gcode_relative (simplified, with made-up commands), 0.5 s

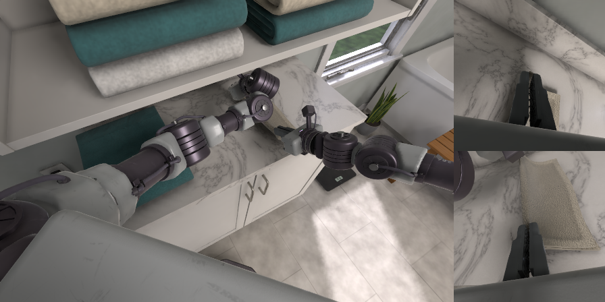R 591 -1 942, 54 66 -52, 77 -64 0, 4. L 754 186 943, 59 52 -62, 76 -61 22, 5. Camera 125 20 1479, 53 16 -83, 29 -96 0

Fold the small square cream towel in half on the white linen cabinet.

T1 G91 G1 X-29.9 Y25.2 Z-31.8 A-0.3 B1.0 C0.9 S0.0
T2 G91 G1 X-29.3 Y24.8 Z-32.2 A3.8 B3.4 C5.6 S6.3
